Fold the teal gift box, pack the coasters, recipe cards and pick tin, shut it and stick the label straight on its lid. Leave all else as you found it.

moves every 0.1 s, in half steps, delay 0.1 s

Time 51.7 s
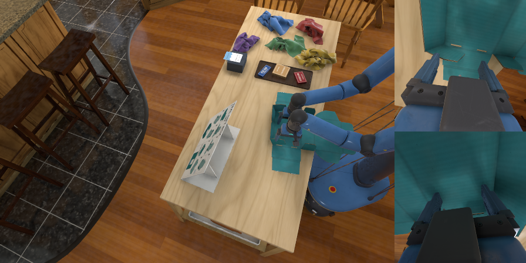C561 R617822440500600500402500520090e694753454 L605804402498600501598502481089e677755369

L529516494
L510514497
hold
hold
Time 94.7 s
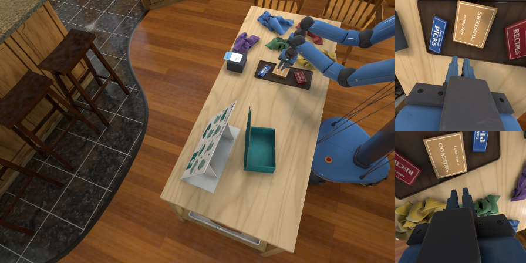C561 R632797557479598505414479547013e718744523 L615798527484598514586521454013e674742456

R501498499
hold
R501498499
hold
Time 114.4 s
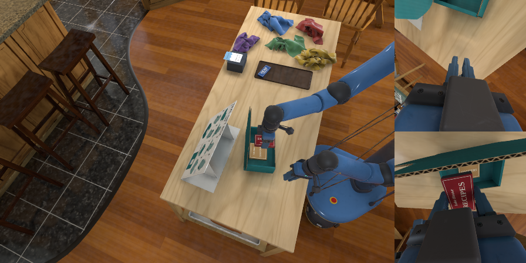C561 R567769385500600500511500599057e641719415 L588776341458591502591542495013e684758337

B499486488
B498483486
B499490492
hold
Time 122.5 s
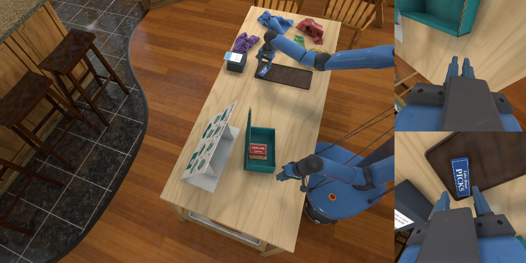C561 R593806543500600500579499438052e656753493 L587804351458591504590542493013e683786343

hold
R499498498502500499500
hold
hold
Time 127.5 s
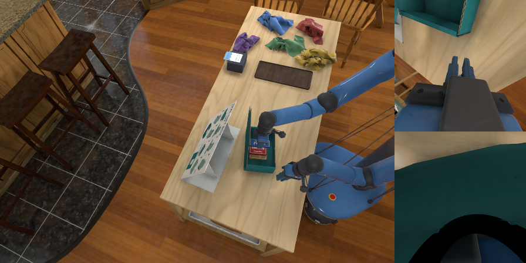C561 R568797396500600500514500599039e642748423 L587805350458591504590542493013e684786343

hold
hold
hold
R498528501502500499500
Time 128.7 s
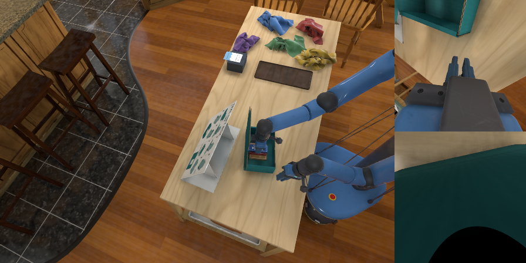C561 R567812396500600500514500599039e642747423 L587805351458591504590542493013e684786343

hold
hold
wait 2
R500456500 L466480495507504491532
R502414506500500500493 L433458490517508483500
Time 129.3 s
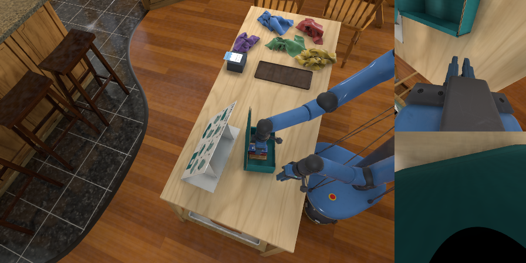C561 R567812396500600500514500599052e642747423 L587805351458591504590542493013e684786343

R505406528 L417448487521508480500
R512424553 L419452486520508478500
R518444576500498500500 L421450487520510478500
R522458592499498504500 L422448489521510480500
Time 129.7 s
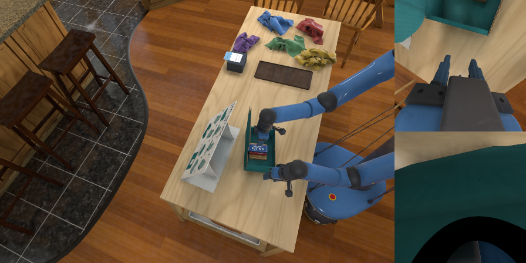C561 R568794402500600500514500599045e643750426 L571795348472594519595530492045e659776340

R520466599497500516500 L423446493519508481500
R517468596495502527500 L425444499519508481500
R515470590497500529500 L433446509517508483500
R515472584500500525500 L442448516516506484500
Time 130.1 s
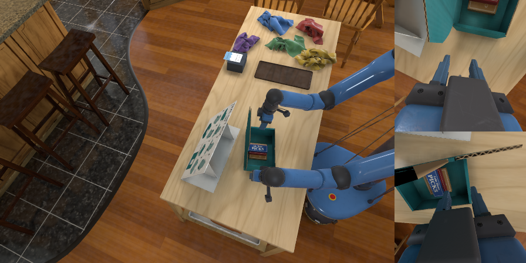C561 R572786422488599497513504599045e650762437 L554784346489593535598516489045e635756334

R513472585503500520500 L459460516512504487500
R511472593504500518500 L482480508
R505474592507482513500 L497498503
R495478576512450509500
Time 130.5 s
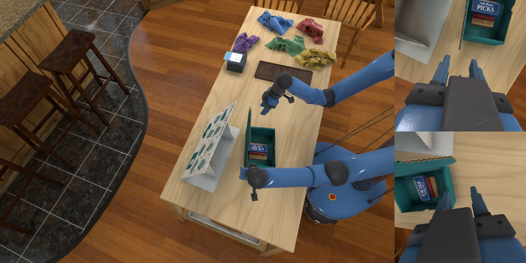C561 R574781438473596498512506599045e657769446 L545775349499590543599508486045e624737332

R484484563512430504500
R472490554509422501500
R463494545506418498500
R455498535500416494500
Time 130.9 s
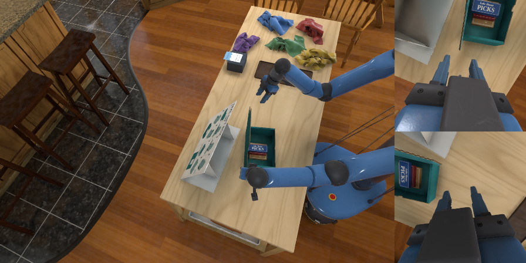C561 R571776455470595490466499594045e654766455 L545775349498590543599508486045e624738333

R453498510495414498500
R455496475492414507500
R467498448491418518500
R481496433489418523500
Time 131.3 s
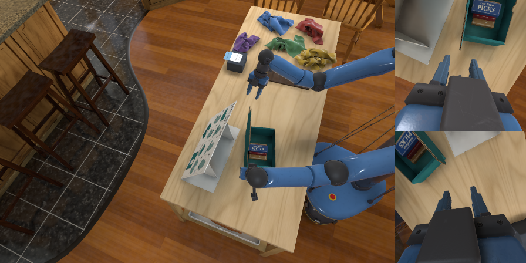C561 R561776458483594472416501554045e643754462 L545776349498590543599508486045e624738333

R491496444492436520500
R497496473497470510500
R500500494499494503500
hold
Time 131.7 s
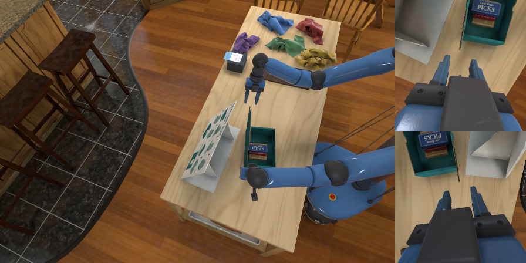C561 R558776447487591460401491513045e640750460 L545776349498590543599508486045e624738333

hold
hold
hold
L501498502
hold
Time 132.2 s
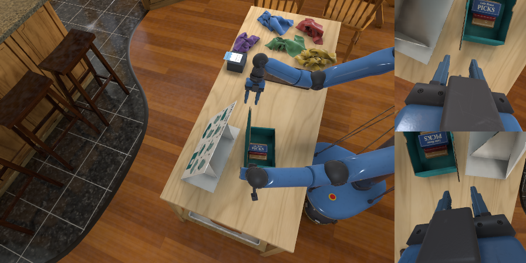C561 R558776447486590460401491514045e641751460 L545776349498590543599508486045e624738333

hold
hold
R498502477499500496500 L504506524501500497500
R496506453498500494500 L508510546501500496500
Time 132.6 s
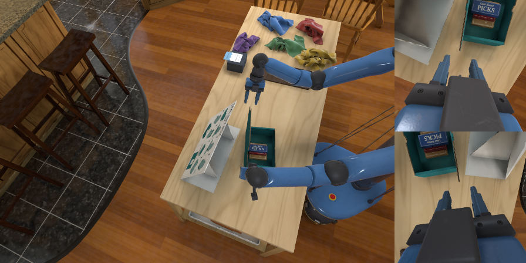C561 R558776446487590460401492514045e641751460 L545776350499590543599508486045e624738333

R495504443 L509506556
R494500447 L508500552499500498500
R497498467 L507498532
L504498511
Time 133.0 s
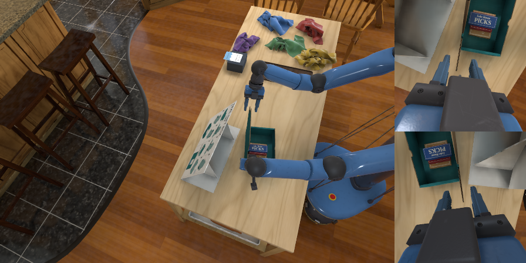C561 R557777435489590459401494514045e639750455 L547777361501590543599506486045e624740338

hold
R501500502500500500460 L500500500500500500460
R501500502500500500460 L500500500500500500460
R500500500500500500460 L500498500500500500460
R500498500500500500460
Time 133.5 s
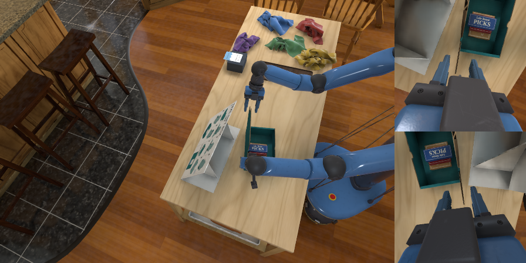C561 R557777435489590459401494514040e639750454 L547777362501590543599506486045e625740339

hold
L500500500500500500465
hold
hold
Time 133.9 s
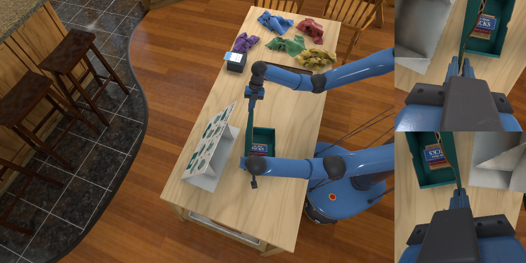C561 R557777435489591459401494514002e639749454 L547777362501590543599506486014e625740339

hold
hold
hold
hold
R509500497499528503500 L510500499503474503500
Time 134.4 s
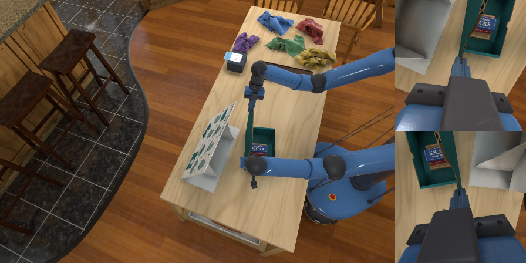C561 R557777434489591459401494514002e639749454 L547777362501590543599505486002e624740339

R519500493497556503500 L521500499503446503500
R520500491497572492500 L522498503502428493500
R512498487497578484500 L513498508500420483500
R511500483498582488500 L515498514500418487500
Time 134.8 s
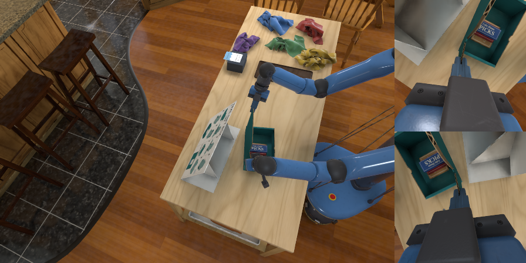C561 R560777433476590463412496547002e646758452 L550777362487590542598504520002e632752339

R516502480499582498500 L522502515499416498500
R521502476499582504500 L528502520499416504500
R522502473500582506500 L531502521503418508500
R518504473498580507500 L527504522505422507500
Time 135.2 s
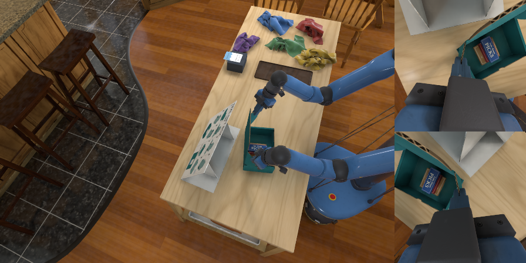C561 R563777429461590482456499590002e654766445 L554777365467590528567501575002e643764345

R514504472497578510500 L519504523505424509500
R510504473496570512500 L516504522508430510500
R511506477496558514500 L517506517508442512500
R519512487497534522500 L522512507507466521500
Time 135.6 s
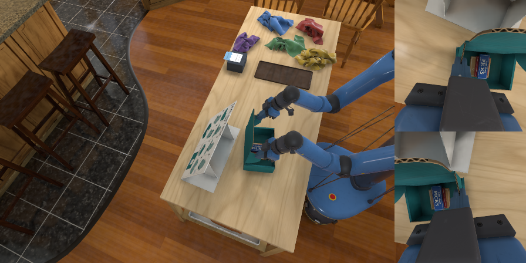C561 R566778423450586507513500599002e661770436 L559778370450586507515500599002e653772352

R527518493502510531500 L529518498507490532500
R533524497507500538500 L534524494505500539500
R535526498507498538500 L532528493505502539500
R532528500508496540500 L530530494505504539500
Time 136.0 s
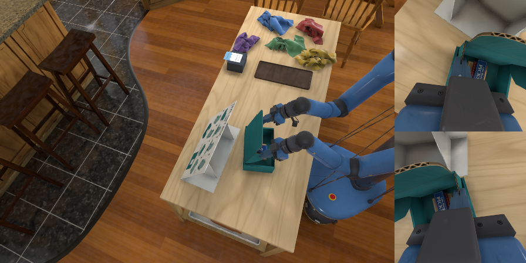C561 R571781421433573515526504596002e675779435 L564781371431573504501496600002e670781351

R527532499508496540500 L527532493503504539500
R525534500508498540500 L525536493504504541500
R525534500508498540500 L525536493503502539500
R522532501509498537500 L521534493502502537500
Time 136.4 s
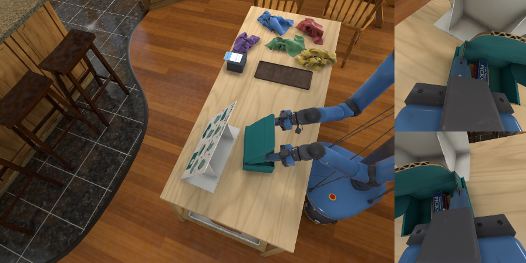C561 R578788420414549516522506597002e697787441 L570788370413548508506495600002e693788345

R515528501509498531500 L515532495502502531500
R506518500504498518500 L508522497502502518500
R502508499
hold
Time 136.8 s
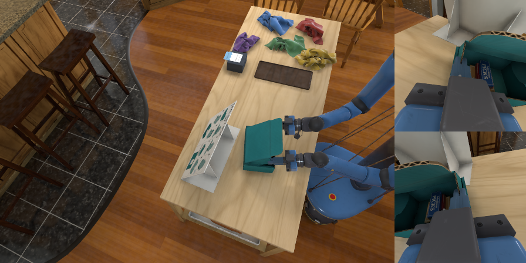C561 R581794420405528516518505598002e708789446 L574793369404527510510495599002e706789341

R500500500 L499502498
L501502497500498500512
hold
hold
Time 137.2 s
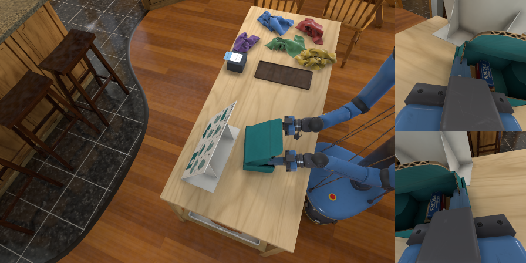C561 R581794420405528516518505598002e708789446 L574794369404527510509495599002e706789341

L500500500
hold
hold
L506496498
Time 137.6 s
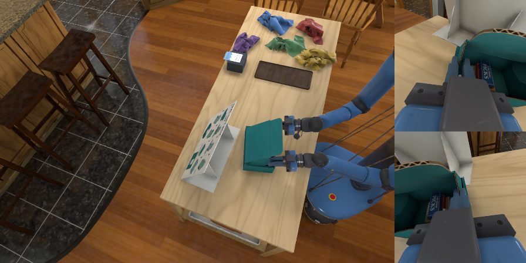C561 R581794420405528516518505598002e708789446 L574794369404527510509495599014e706789341

L538486487
L567476468501500497500
L559474439509498490500
L533476419521494480540
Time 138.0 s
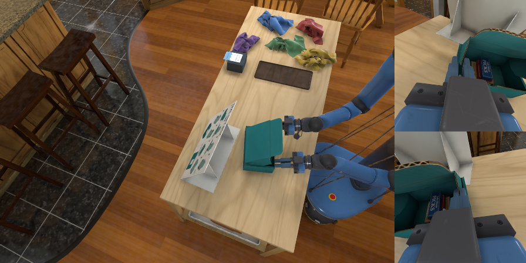C561 R581794420405528516518505598002e708789446 L583790364405529510509494599014e714788339

L516476412536490462540
L511476416548488449540
L510472418554490443536
L510466420556492442500
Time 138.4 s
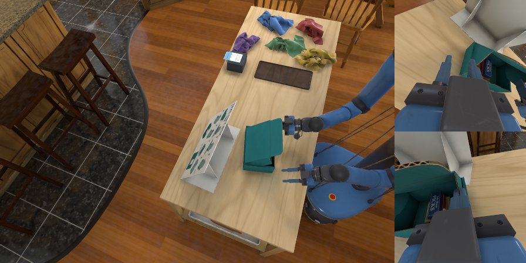C561 R581794420405528516518505598002e708789446 L588785345416552516495464593045e711789342

L508462421558494442500
L503460423560496441500
L483476470561500443500
L461498533562504447500
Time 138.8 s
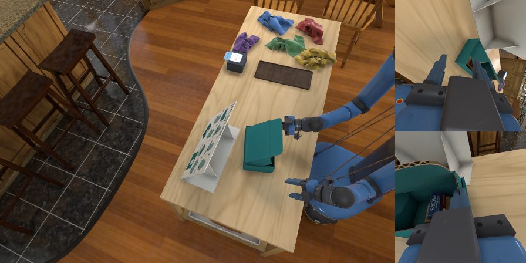C561 R581794420405528516518505598002e708789446 L589777330442570542470434569060e684786333

L450514575563508450500
L453520591563510455500
L457522596562512459500
L458520593562516466500
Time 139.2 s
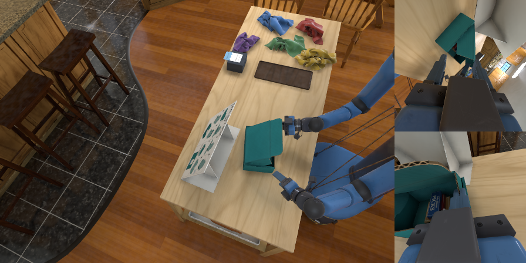C561 R581794420405528516518505598002e708789446 L579781346471558576448424538060e666779327

L460518586558518473500
L461516577553516482500
L469514568544512487500
L483510555523506494500
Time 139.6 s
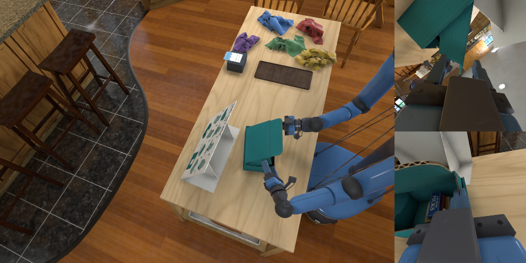C561 R581794420405528516518505598002e708789446 L570785364490524597436424512060e655772327

L492508545506502498500
L496508542
L497508535498498501460
L499506522498498501460
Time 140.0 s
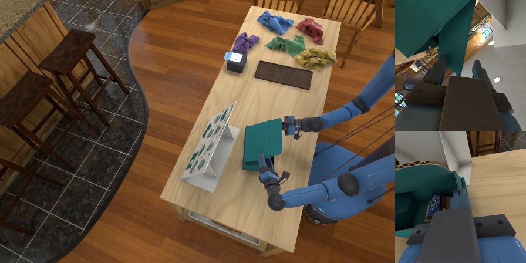C561 R581794421405528517519505598002e708789446 L569786373493518598435425509060e651770331

L498502507500500500460
L499500503500500500460
L500498500500500500460
hold
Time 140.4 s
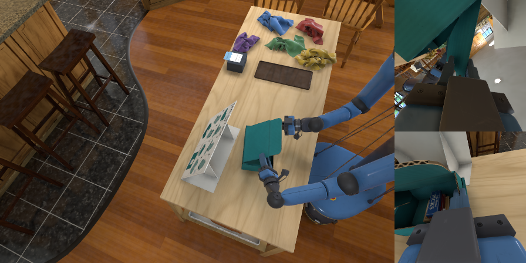C561 R581794420406528517519505598002e708789446 L568787375493518598435425509021e651770332

hold
hold
hold
hold
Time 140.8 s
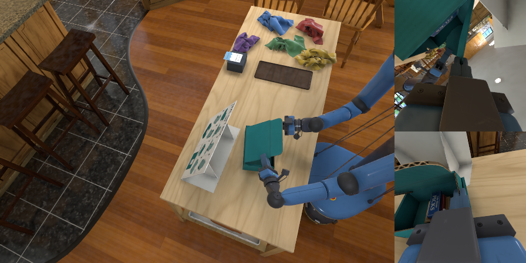C561 R581794420405527516518505598002e708789446 L568786375493519598436424510005e651770332

hold
hold
R500500500499500498512
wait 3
L501506502501498497500
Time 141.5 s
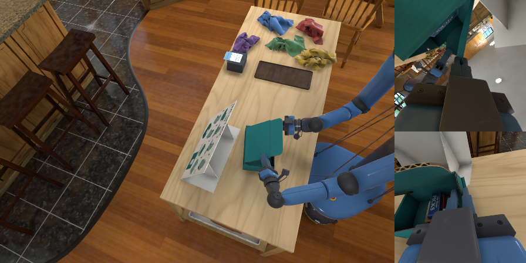C561 R581794420405527517519505598014e708789446 L568786375493519598436424510005e651770332

hold
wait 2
R515494499
R552482503
R578472517504500499500
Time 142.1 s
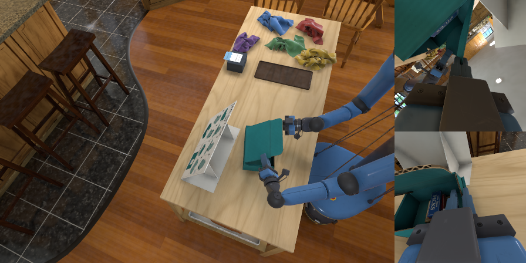C561 R582793420405528516519505598014e709789446 L568786375493519598436424510005e651770332

R573466544512498492500
R553460543522498484486
R535454492537494472500 L500504500
R522450437548488462500
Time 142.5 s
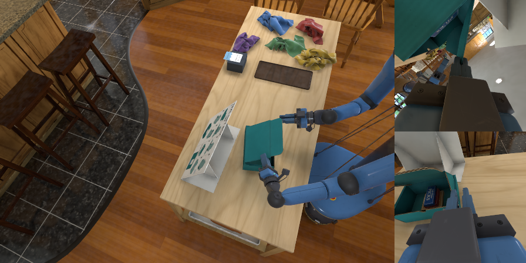C561 R597786427407532518517496598014e720789452 L568786375493519598436424510005e651770332

R516450414551480457500
R508454408547474454500
R495456408545468453500
R479458410545460453500
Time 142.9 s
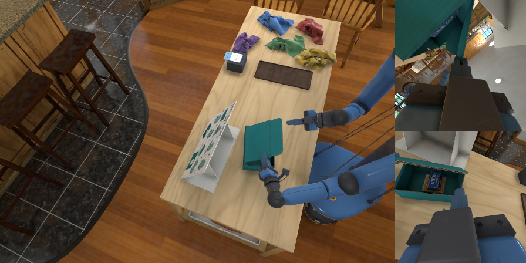C561 R602775411417552521497458591000e704788441 L568786375493519598436424510005e651770332

R460466415543454453500
R444472420540448452500
R433474428539442453500
R430478433535436456500
